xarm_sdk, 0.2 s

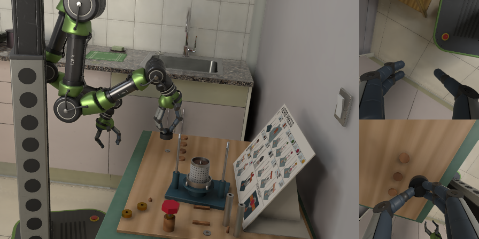R 382 -289 934, -3 1 -100, -98 -17 3, 14, tips 0 -16 145, 12 15 146, -12 15 147. L 232 228 640, 25 1 -97, -97 -5 -25, 59, tips 0 39 145, 12 -37 146, -12 -37 146. Base. Camera 5 -1633 1500, 28 89 -35, 96 -27 9
right.set_servo_cartesian([382.5, -289.1, 933.7, 178.5, 0.6, -80.1])
right.set_gripper_position(93)
right.move_thumb(0.0, -16.1, 144.8)
right.move_index(11.5, 15.0, 146.3)
right.move_middle(-11.5, 14.8, 146.7)
left.set_servo_cartesian([231.6, 228.1, 640.5, -165.8, 0.1, -87.3])
left.set_gripper_position(401)
left.move_thumb(0.0, 39.2, 145.2)
left.move_index(11.5, -37.4, 146.5)
left.move_middle(-11.5, -37.4, 146.5)
base.move(0.0, 0.0, 0.0)

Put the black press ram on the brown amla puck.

right.set_servo_cartesian([394.0, -349.6, 953.2, 178.3, 0.1, -82.6])
right.set_gripper_position(2)
right.move_thumb(0.0, -4.3, 140.0)
right.move_index(11.5, 5.1, 142.4)
right.move_middle(-11.5, 3.8, 142.7)
left.set_servo_cartesian([231.2, 228.2, 640.6, -165.8, 0.1, -87.3])
left.set_gripper_position(402)
left.move_thumb(0.0, 39.4, 145.2)
left.move_index(11.5, -37.8, 146.5)
left.move_middle(-11.5, -37.8, 146.5)
base.move(-0.1, -0.1, 0.0)
